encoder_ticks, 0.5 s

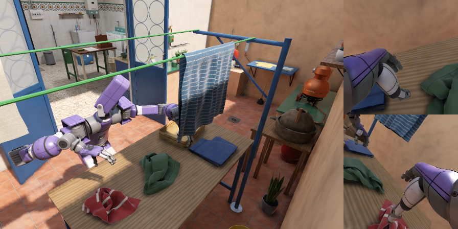R joints 132 89 -67 131 -83 50 -167, 469 -221 223, 35 24 -91, 74 52 42, 96, tips 15 -12 123, 21 106 124, 4 106 125, -13 107 122. L joints 112 64 -53 99 72 -74 48, 612 287 144, 9 -31 -95, -98 -17 -3, 60, tips 15 -9 124, 21 -84 125, 4 -84 125, -13 -85 122. Torso joints 260. Base. Camera 1250 -602 995, -56 66 -50, 75 66 4
3546,3059,1289,3536,1103,2619,151,96,15,-12,123,21,106,124,4,106,125,-13,107,122,3320,2772,1441,3179,2872,1206,2592,60,15,-9,124,21,-84,125,4,-84,125,-13,-85,122,260,0,0,2048

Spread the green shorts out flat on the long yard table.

3547,3059,1290,3535,1104,2620,150,96,15,-12,123,21,106,124,4,106,125,-13,107,122,3507,2686,1276,3151,2864,1109,2599,60,15,-9,124,21,-83,125,4,-84,125,-13,-85,122,259,0,0,2048
